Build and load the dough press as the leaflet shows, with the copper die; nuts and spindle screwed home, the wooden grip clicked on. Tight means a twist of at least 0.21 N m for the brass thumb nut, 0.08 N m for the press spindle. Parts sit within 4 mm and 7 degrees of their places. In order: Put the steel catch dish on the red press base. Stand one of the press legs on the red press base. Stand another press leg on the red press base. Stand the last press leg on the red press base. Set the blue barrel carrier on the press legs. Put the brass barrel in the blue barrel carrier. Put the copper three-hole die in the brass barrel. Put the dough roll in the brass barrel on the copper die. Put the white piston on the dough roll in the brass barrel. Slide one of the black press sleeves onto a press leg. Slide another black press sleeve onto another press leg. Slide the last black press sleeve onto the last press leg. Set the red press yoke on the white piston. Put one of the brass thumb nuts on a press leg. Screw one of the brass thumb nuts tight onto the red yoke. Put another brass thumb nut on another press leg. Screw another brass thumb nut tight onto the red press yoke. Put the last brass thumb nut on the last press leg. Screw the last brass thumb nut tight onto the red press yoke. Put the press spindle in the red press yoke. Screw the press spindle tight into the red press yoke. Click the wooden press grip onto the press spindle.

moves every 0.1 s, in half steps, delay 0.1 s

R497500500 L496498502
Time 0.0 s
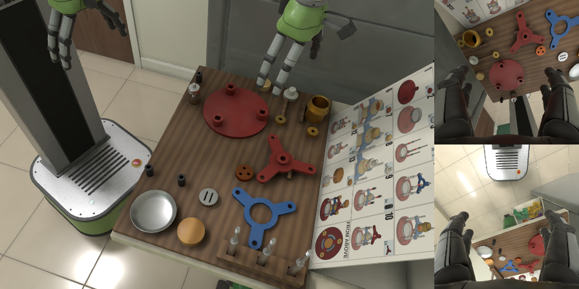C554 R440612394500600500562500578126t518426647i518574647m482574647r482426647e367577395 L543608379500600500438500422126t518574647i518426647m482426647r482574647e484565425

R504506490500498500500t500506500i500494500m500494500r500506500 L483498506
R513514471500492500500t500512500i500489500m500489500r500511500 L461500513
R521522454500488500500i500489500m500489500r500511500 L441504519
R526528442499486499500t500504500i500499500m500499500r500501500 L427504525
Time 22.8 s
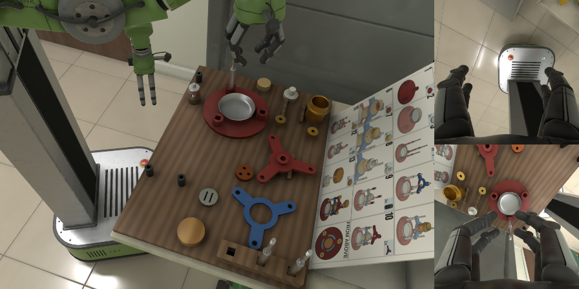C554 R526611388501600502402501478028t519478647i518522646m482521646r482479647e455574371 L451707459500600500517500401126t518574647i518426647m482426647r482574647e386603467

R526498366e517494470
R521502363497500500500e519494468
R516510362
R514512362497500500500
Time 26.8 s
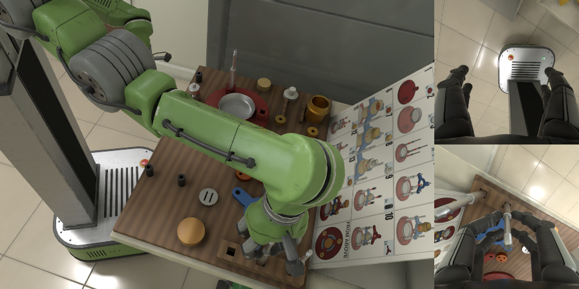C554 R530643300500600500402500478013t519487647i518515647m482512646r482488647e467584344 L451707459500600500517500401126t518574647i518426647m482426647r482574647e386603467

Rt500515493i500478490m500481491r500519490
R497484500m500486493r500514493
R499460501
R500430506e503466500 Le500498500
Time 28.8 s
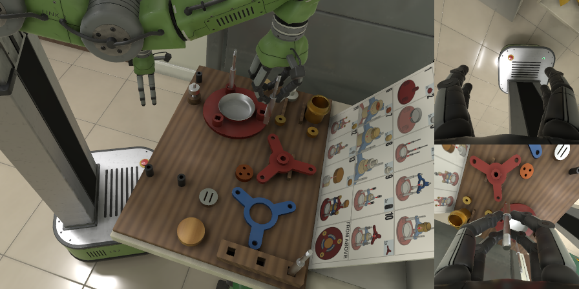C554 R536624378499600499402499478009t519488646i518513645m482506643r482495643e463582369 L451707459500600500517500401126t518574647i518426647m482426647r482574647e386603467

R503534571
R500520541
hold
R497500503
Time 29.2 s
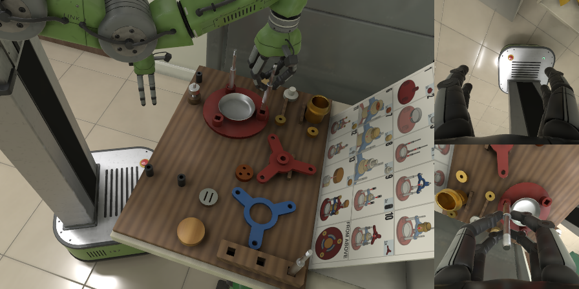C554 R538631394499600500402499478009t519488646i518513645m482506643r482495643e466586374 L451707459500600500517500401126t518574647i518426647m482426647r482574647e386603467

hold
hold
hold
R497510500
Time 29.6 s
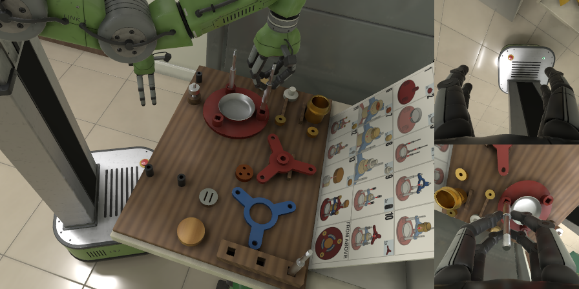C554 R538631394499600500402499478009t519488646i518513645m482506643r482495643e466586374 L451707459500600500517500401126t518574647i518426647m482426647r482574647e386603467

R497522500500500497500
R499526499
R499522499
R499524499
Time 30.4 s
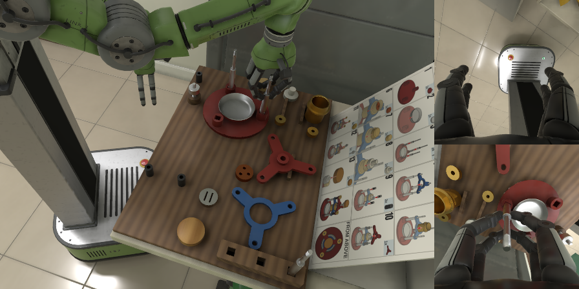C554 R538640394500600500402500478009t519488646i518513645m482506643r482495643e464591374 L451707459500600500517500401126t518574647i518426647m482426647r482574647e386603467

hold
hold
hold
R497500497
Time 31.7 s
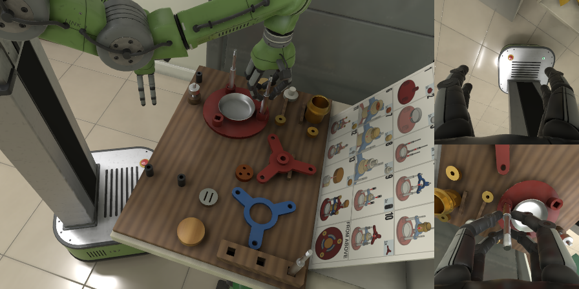C554 R538640394501600500402501478013t519486646i518515646m482508644r482494644e464591374 L451707459500600500517500401126t518574647i518426647m482426647r482574647e386603467

R500472500t500493500i500507500m500509501r500489501
R499448499m500511502r500488502
R500416489500502500500i500504500m500510502r500489502
R500392473t500498500i500501501m500507502r500493502
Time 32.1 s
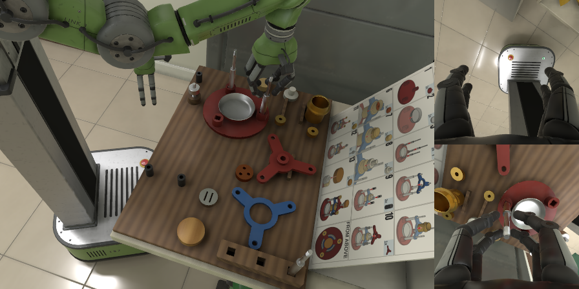C554 R538633393501600500402501478026t519479646i518521646m482517645r482484645e465586374 L451707459500600500517500401126t518574647i518426647m482426647r482574647e386603467

R504392443499504501500e508422486 Le500502500
R505404415499506501500e505420474 Le500504500
R507428389499508501500e506440467 Le500504500
R511448376501510501500
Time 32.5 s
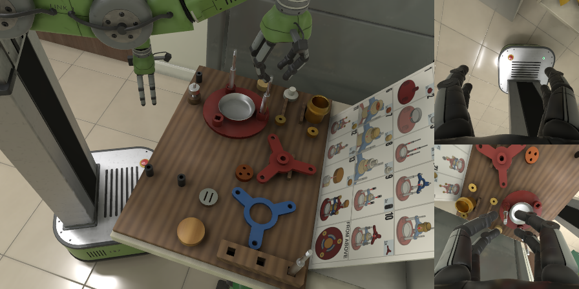C554 R539612381501600500402501481027t519478646i518522647m482521647r482479647e466573369 L451707459500600500517500401126t518574647i518426647m482426647r482574647e386604467

R511470368500510503500
R511482365499510501500
R511494365497510500500
R511502365497510500500
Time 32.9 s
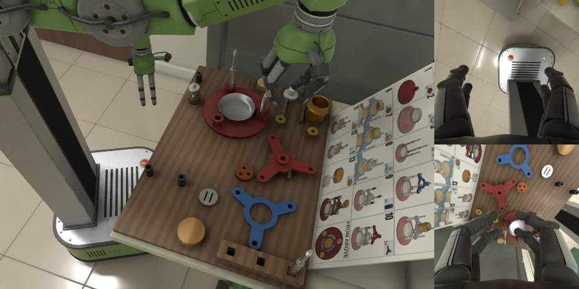C554 R541607357500600501401500487027t519478646i518522647m482521647r482479647e468568363 L451707459500600500517500401126t518574647i518426647m482426647r482574647e385604467

R509510367497510500500
R511516365499510499500
R511524368499510499500
R510530369499510499500
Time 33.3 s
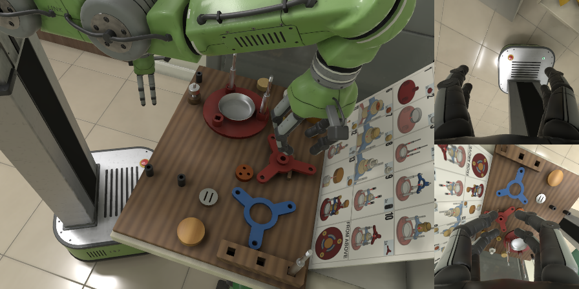C554 R543609329499600501400499495027t519478646i518522647m482521647r482479647e473567352 L451707459500600500517500401126t518574647i518426647m482426647r482574647e385604467

R510538375497510500500
R509540385497510497500
R505534412497508497500
R502526442
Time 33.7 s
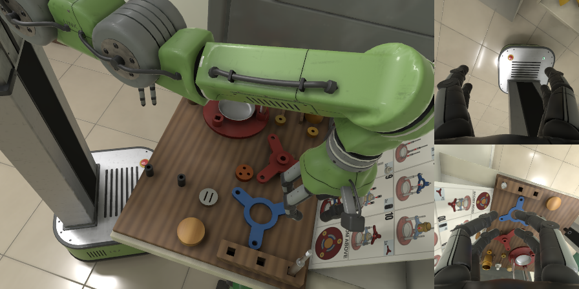C554 R545618301499600501400499503027t519478646i518522647m482522647r482479647e481569338 L451707459500600500517500401126t518574647i518426647m482426647r482574647e385604467

R500514473497502497500
hold
hold
hold
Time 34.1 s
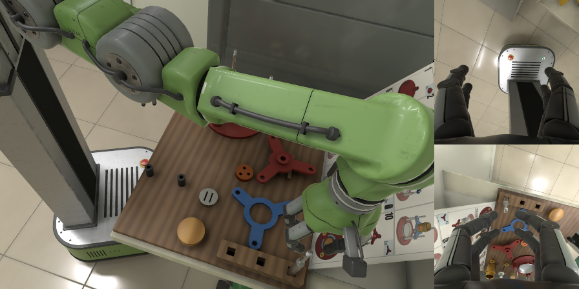C554 R545620295500600500400500504027t519478646i518522647m482522647r482479647e481569336 L451707459500600500517500401126t518574647i518426647m482426647r482574647e385604467

R499498501
hold
hold
R499496501
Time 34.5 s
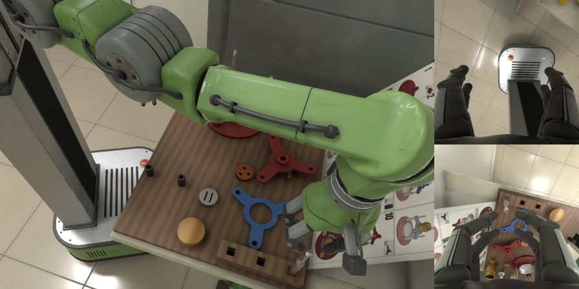C554 R546620295500600500400500504027t519478646i518522647m482522647r482479647e481569336 L451707459500600500517500401126t518574647i518426647m482426647r482574647e385604467

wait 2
R497498503
hold
R499508501
R499526501
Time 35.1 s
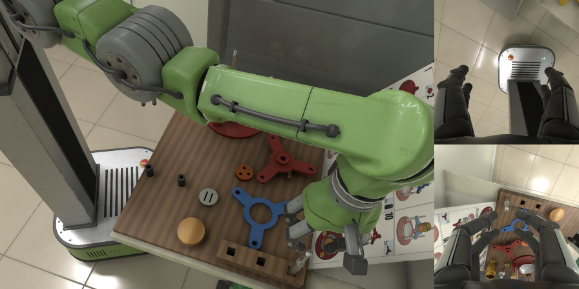C554 R546620296500600500400500504027t519478646i518522647m482522647r482479647e481569336 L451707459500600500517500401126t518574647i518426647m482426647r482574647e385604467

R497548500
R496566502
R496572502
R497566503
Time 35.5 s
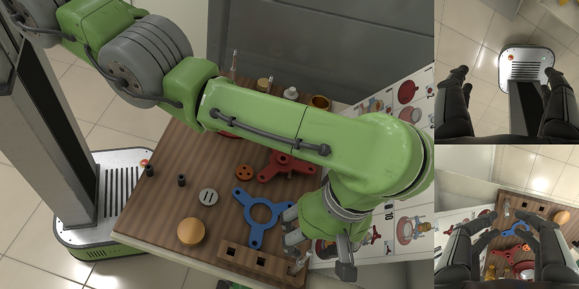C554 R546631296499600500400499504027t519478646i518522647m482522647r482479647e481575336 L451707459500600500517500401126t518574647i518426647m482426647r482574647e385604467

R499552501
R499538501
R497522500
R496508502
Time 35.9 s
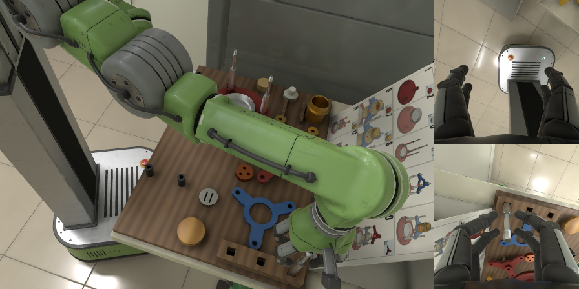C554 R546642296500600500400500504027t519478646i518522647m482522647r482479647e481578336 L451707459500600500517500401126t518574647i518426647m482426647r482574647e385604467

hold
hold
hold
Rt500505500i500494500m500494500r500506500
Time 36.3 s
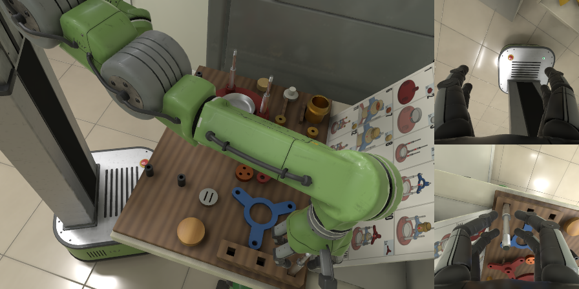C554 R546643296500600500400500504027t519478646i518522647m482522647r482479647e480579337 L451707459500600500517500401126t518574647i518426647m482426647r482574647e385604467

Rt500511500i500489500m500489500r500511500
Rt500503500i500495499m500495499r500504499
Rt500507498i500488496m500488496r500512496
Rt499500500i500499500m500496500r500503500
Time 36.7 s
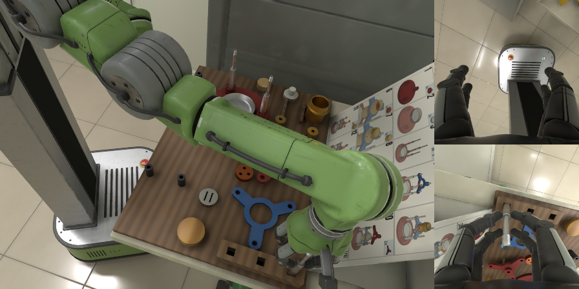C554 R546643296500600500400500504013t519485646i518514646m482513646r482487646e480579337 L451707459500600500517500401126t518574647i518426647m482426647r482574647e385604467

Rt500505499i500494499m500495499r500505499
Rt500510496i500487495m500490496r500509496
Rt500515493i500478490m500483491r500517491
R499484501
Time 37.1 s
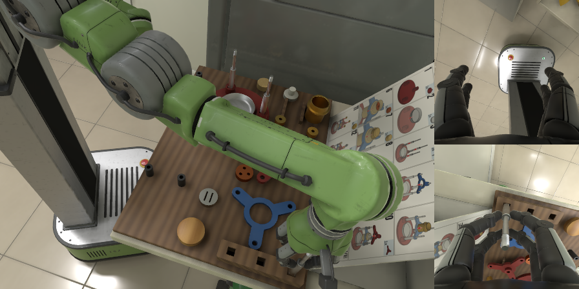C554 R546643296500600500400500504010t518486646i518513646m482506644r482493644e480579337 L451707459500600500517500401126t518574647i518426647m482426647r482574647e385604467

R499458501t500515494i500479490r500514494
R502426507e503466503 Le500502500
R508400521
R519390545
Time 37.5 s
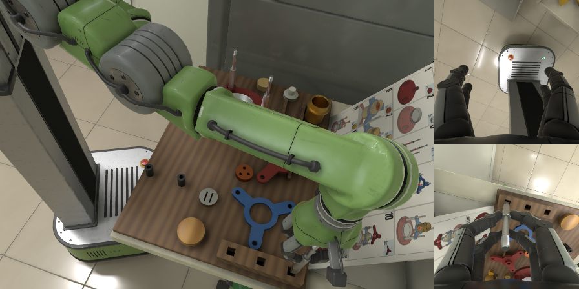C554 R546633296500600500400500504009t518487646i518512646m482505643r482494644e480576337 L451707459500600500517500401126t518574647i518426647m482426647r482574647e385604467

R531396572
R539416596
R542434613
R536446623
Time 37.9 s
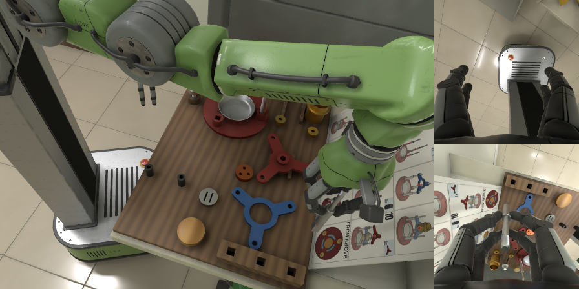C554 R553614312500600500400500504009t518487646i518512646m482505643r482494644e484567342 L451707459500600500517500401126t518574647i518426647m482426647r482574647e385604467

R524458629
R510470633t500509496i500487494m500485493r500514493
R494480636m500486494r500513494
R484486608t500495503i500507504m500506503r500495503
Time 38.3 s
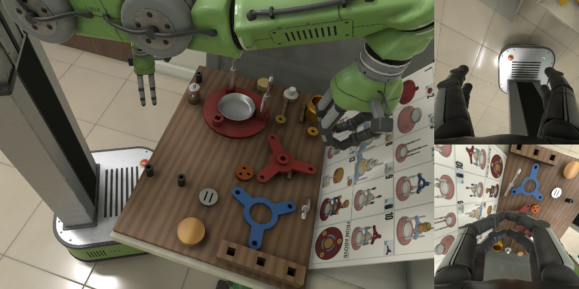C554 R559606338500600499400500504000t518493644i518504643m482505644r482495644e486564353 L451707459500600500517500401126t518574647i518426647m482426647r482574647e385604467

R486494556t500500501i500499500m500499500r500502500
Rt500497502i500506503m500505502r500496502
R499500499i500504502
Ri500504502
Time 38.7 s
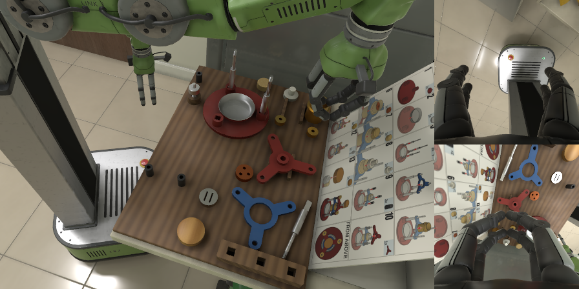C554 R557605349500600500400500504000t518491646i518508645m482508645r482492645e484565359 L451707459500600500517500401126t518574647i518426647m482426647r482574647e385604467

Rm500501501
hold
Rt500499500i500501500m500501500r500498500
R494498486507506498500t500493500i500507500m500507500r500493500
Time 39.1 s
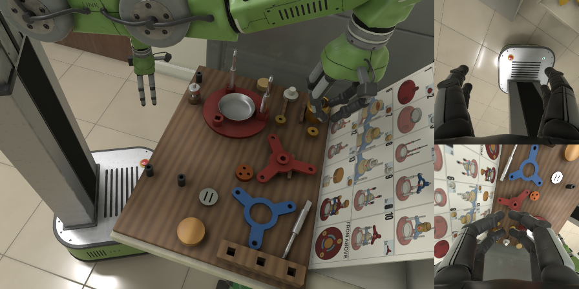C554 R557605349500600500400500504005t518490647i518510647m482510647r482490646e484564359 L451707459500600500517500401126t518574647i518426647m482426647r482574647e385604467

R493498463518516495500t500488500i500512500m500512500r500488500e493502469
R492496432534528490500t500489500e487504447
R490496406546538486500
R486496392553544484500
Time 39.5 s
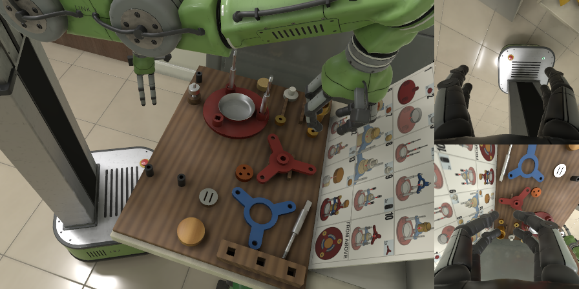C554 R556605340506599516402503518026t518479647i518520647m482521647r482480646e482565353 L451707459500600500517500401126t518574647i518426647m482426647r482574647e385604467

R486496389556546484500
R487498408546538486500
R489498435532528489500
R492496468517516494500
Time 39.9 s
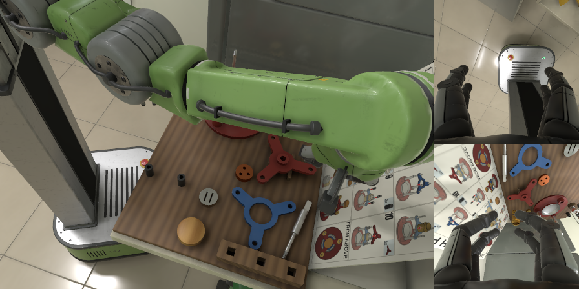C554 R554604320525586545411501546029t518477647i518522647m482522647r482478646e478570336 L451706459500600500517500401126t518574647i518426647m482426647r482574647e385604467

R495496490
R499498501501502499500
hold
hold
